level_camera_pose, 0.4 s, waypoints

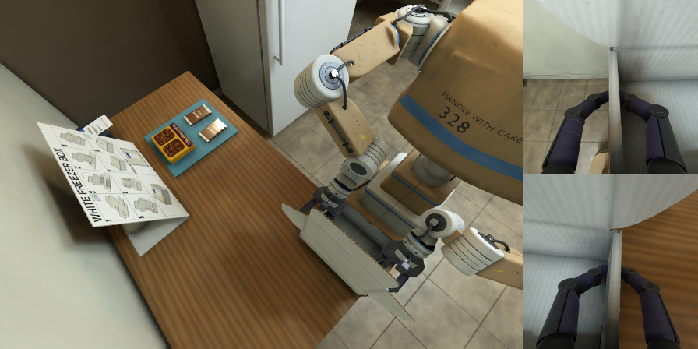R 79 723 182, -53 70 -48, -70 -5 71, 3, tips 0 -10 146, 0 10 146. L 239 718 23, -53 68 -51, -68 1 73, 4, tips 0 15 145, 0 -5 145. Base. Camera 1574, -7 89 45, 100 8 0
R520681295447570452430495571003t500500500i500500500 L560679256447568449432501573004t500500500i500500500 B500500500

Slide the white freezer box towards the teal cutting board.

R520681295446570452430495571000t500516493i500478489 L560679255447568449432501573000t500486494i500519490 B504461499
